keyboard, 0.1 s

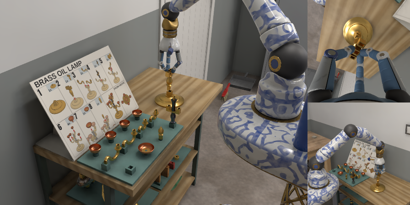R 74 552 1269, 2 100 -1, -86 2 50, 9, tips 0 -18 147, 6 8 143, -5 8 143. Base. Camera 712, 1 49 87, 100 -1 0

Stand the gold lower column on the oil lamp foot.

> f1 x9
